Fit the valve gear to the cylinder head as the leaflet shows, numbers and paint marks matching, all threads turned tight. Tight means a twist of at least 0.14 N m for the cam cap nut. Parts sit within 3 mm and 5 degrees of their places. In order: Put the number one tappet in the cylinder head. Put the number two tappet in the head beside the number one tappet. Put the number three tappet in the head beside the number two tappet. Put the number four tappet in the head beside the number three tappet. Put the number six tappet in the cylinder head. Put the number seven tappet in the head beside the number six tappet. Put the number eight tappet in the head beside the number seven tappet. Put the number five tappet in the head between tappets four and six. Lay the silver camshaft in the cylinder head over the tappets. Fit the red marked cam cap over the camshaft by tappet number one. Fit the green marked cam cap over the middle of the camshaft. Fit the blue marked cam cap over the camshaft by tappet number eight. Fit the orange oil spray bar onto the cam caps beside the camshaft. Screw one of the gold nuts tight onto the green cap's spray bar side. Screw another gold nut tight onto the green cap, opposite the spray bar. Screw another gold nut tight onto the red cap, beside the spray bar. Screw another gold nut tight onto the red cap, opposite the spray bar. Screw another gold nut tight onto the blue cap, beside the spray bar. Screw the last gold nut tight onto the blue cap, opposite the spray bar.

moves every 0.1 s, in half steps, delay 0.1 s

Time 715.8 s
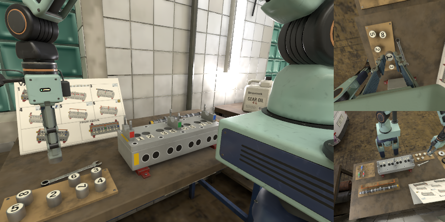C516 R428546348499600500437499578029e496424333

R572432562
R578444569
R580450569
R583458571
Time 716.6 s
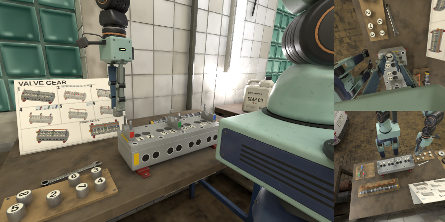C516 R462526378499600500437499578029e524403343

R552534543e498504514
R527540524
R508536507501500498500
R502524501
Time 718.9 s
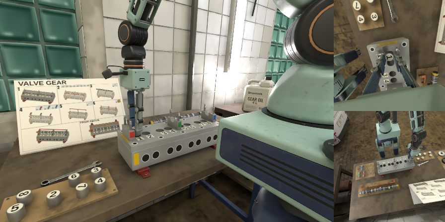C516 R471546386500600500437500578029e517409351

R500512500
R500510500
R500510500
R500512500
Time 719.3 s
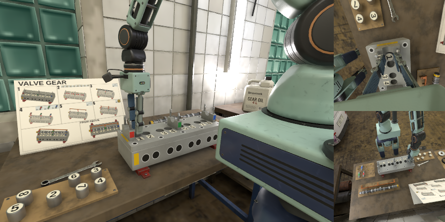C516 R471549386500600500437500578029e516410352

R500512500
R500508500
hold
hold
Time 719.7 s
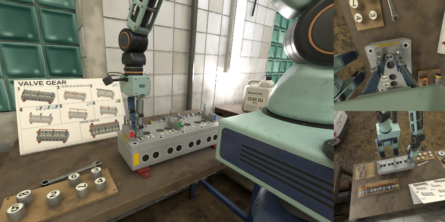C516 R471551386500600500437500578029e515411353

R500502500500500500510
R500502500500500500508
hold
hold
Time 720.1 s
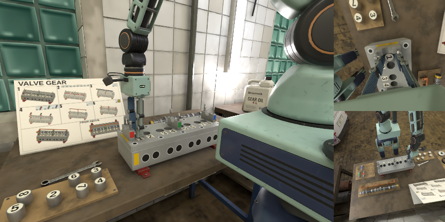C516 R471551386500600500437500578037e515411353

R501488498
R500466500
R499438497
R496412494
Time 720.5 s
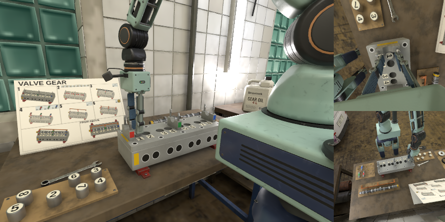C516 R471546386500600500437500578037e517410352

R480412475500504500503
R454442442499508497500
R433478416499510497500e479502457
R425504404500512500500
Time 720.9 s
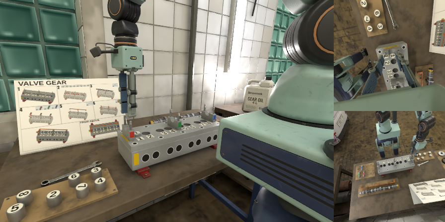C516 R465530377500600500440500580040e524403345

R425520402500512500500
R429534408500512500500
R431544411498512499500
R432548414499512502500
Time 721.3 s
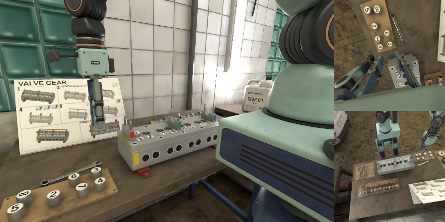C516 R449536356501600500448500586040e514408336

R435554417499512502500
R438564420499512502500
R447572433499510502500e444556462
R464576455
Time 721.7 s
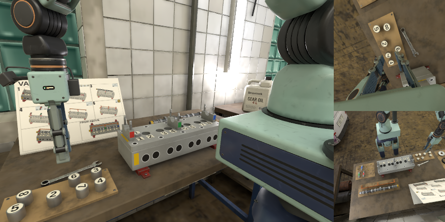C516 R436547340501600500455500589040e501418329

R480570475499502502500
R490554492
R497536497
R500520500
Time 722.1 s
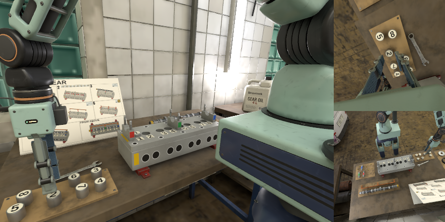C516 R431562334501600500458500591040e492429325

R500508500
hold
hold
R499512502
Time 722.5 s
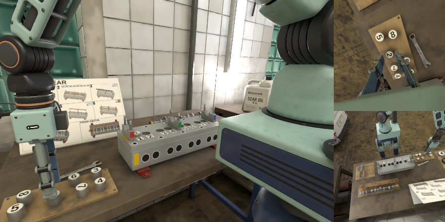C516 R431564333500600500458500591040e491430325

R499524502
R500526500
R500516500
R500510500
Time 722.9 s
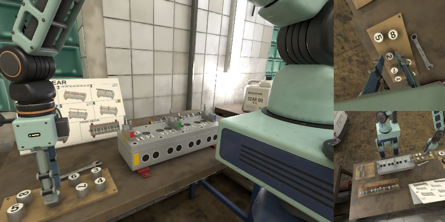C516 R431568333501600500458500591040e489433326

R500506500500502500483
hold
hold
hold
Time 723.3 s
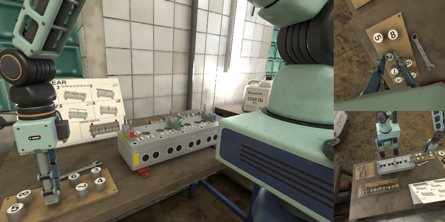C516 R431569333501600500458500591029e489433326

R500496500
R499476502500498500492
R503450503
R511420511
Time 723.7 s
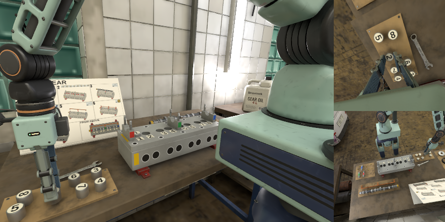C516 R431568333500600500458500591029e490432326

R521398524
R533394540500498500500
R547404554500496500500e564436518
R557420567501494498500
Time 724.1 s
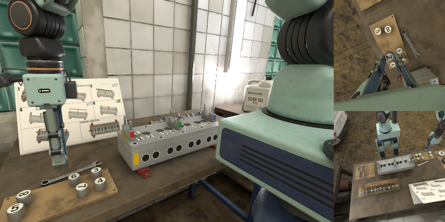C516 R436545340499600500457500590029e501419328

R566432577501494498500
R572444583499494497500
R575452587499494497500
R574464589501494498500
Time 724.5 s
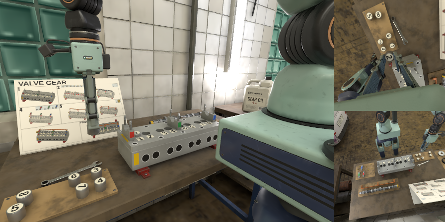C516 R451531357499600500453500588029e515407334

R575472591501494498500
R577484592501494498500
R579496593501494498500
R577514588501494498500
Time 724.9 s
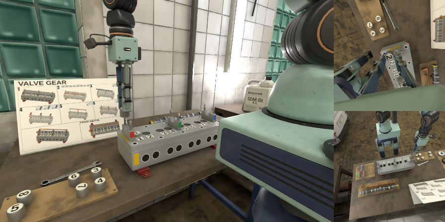C516 R465526374500600500449500586029e526402341

R566532577500494500500e501504529
R539558548
R514576519503500499500
R501566503
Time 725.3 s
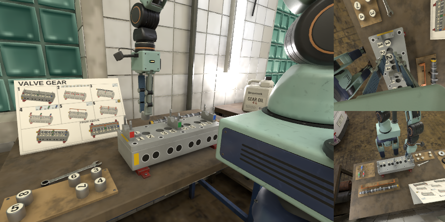C516 R479535391500600499446501584029e527403348

R499546497
R501526498
R500514500
hold
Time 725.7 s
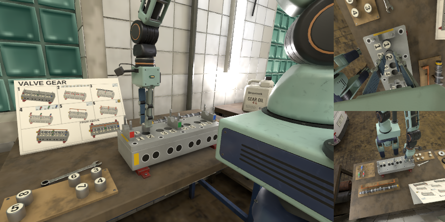C516 R479544391500600500446500584029e521407352

hold
hold
R500502500
R500506500
R500510500
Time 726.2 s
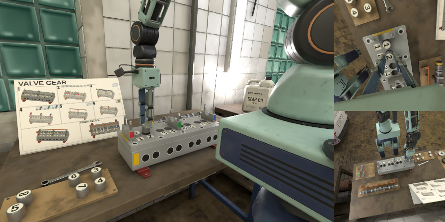C516 R479545391500600500446500584029e521407352

R500512500
R500512500
R500510500
R500510500
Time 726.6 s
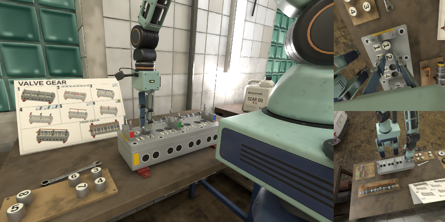C516 R479547391500600500446500584029e519408353

R500510500
R500510500
R500510500
R500508500
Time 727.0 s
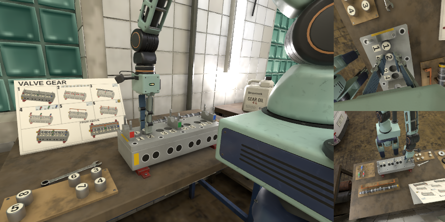C516 R479550391500600500446500584029e518409354

hold
R500502500
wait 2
R500502500500500500510
R500502500500500500508
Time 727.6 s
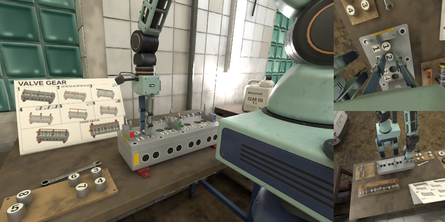C516 R479551391500600500446500584029e517410354

hold
hold
R500486500
R500464500
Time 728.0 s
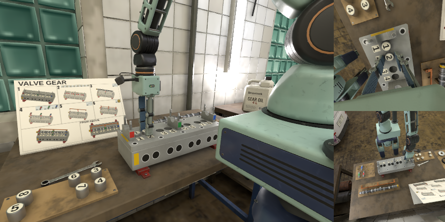C516 R479551391500600500446500584037e517410355

R499434497
R494406493
R474412474500500500503
R443448444
